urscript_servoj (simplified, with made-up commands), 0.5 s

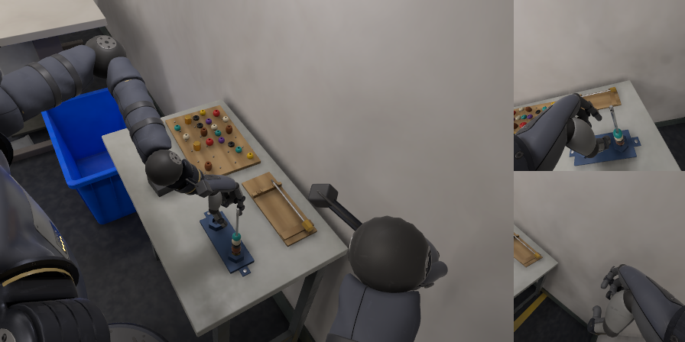R joints 132 82 -107 113 -94 79 -148, 478 -392 384, 0 0 -100, 100 0 0, 21, tips 16 22 106, 17 73 107, 6 44 74, -10 40 66, -22 39 59. L joints 87 23 -108 120 33 -71 126, 465 -36 145, 4 -37 -93, -100 -9 -1, 19, tips 16 -23 124, 15 -71 125, 6 -44 67, -10 -42 58, -22 -40 53. Torso joints 726. Base. Camera 143 -465 895, 45 50 -74, 78 -62 6
right: servoj([2.3104, 1.4314, -1.8667, 1.9790, -1.6381, 1.3776, -2.5881])
right: rq_move(198)
right: set_thumb([0.016, 0.022, 0.106])
right: set_index([0.017, 0.073, 0.107])
right: set_middle([0.006, 0.044, 0.074])
right: set_ring([-0.010, 0.040, 0.066])
right: set_little([-0.022, 0.039, 0.059])
left: servoj([1.5233, 0.4041, -1.8908, 2.1026, 0.5796, -1.2448, 2.1940])
left: rq_move(204)
left: set_thumb([0.016, -0.023, 0.124])
left: set_index([0.015, -0.071, 0.125])
left: set_middle([0.006, -0.044, 0.067])
left: set_ring([-0.010, -0.042, 0.058])
left: set_little([-0.022, -0.040, 0.053])
set_torso([0.726])
set_base([0.000, 0.000, 0.0000])

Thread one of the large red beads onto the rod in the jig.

right: servoj([2.3102, 1.4333, -1.8669, 1.9811, -1.6394, 1.3771, -2.5880])
right: rq_move(199)
right: set_thumb([0.016, 0.023, 0.106])
right: set_middle([0.006, 0.044, 0.073])
right: set_ring([-0.010, 0.040, 0.065])
right: set_little([-0.021, 0.039, 0.059])
left: servoj([1.5725, 0.6735, -1.9530, 2.0344, 0.6069, -1.0170, 2.0404])
left: rq_move(199)
left: set_thumb([0.016, -0.022, 0.124])
left: set_index([0.015, -0.072, 0.125])
left: set_middle([0.006, -0.044, 0.075])
left: set_ring([-0.010, -0.041, 0.064])
left: set_little([-0.022, -0.040, 0.058])
set_torso([0.727])
